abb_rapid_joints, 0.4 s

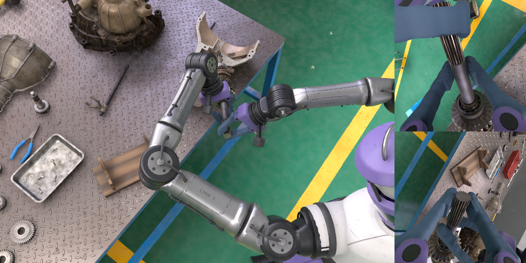R joints 106 -18 -95 69 -69 42 -78, 390 326 1064, 1 69 -72, 30 69 66, 13. L joints 113 55 -109 88 129 -100 31, 449 313 1043, -37 -30 -88, -2 95 -31, 16. Torso joints 213. Camera -148 455 2168, 45 -4 -89, -14 -99 -3
T_ROB_R: MoveAbsJ [106.0,-18.4,-95.4,69.1,-69.0,42.3,-77.6], vmax, fine, tool0;
T_ROB_R: g_MoveTo 13.2;
T_ROB_L: MoveAbsJ [112.7,55.3,-109.2,88.2,129.4,-99.6,30.6], vmax, fine, tool0;
T_ROB_L: g_MoveTo 16.1;
Set_torso [213.1];

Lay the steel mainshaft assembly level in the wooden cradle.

T_ROB_R: MoveAbsJ [107.1,-18.1,-94.4,69.1,-68.6,42.8,-77.1], vmax, fine, tool0;
T_ROB_R: g_MoveTo 0.0;
T_ROB_L: MoveAbsJ [113.1,53.6,-108.5,84.4,129.9,-102.3,29.4], vmax, fine, tool0;
T_ROB_L: g_MoveTo 49.5;
